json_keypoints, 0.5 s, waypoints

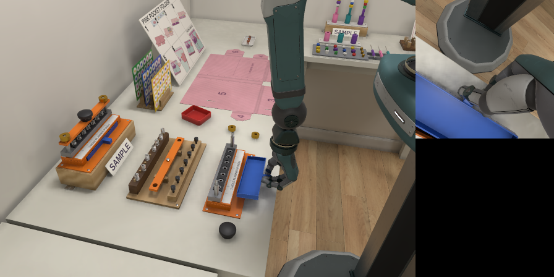R 365 -16 843, 57 -18 -80, -76 24 -60, 0, tips 47 48 119, 20 45 120, 5 42 113. Base. Camera 469 657 1486, 6 -79 -60, -100 -8 0
{"arm": {"points": [296.1, 6.4, 939.1, 372.3, -17.9, 849.1, 357.1, -13.1, 837.1], "thumb": [46.9, 48.0, 119.0], "index": [19.6, 45.4, 120.0], "middle": [5.0, 42.4, 113.3]}, "base": [0.0, 0.0, 0.000]}

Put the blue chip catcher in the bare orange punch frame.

{"arm": {"points": [302.0, 6.1, 916.8, 378.6, -16.9, 826.9, 363.3, -12.3, 814.9], "thumb": [41.5, 50.2, 119.5], "index": [19.7, 44.4, 119.5], "middle": [5.0, 42.4, 113.0]}}
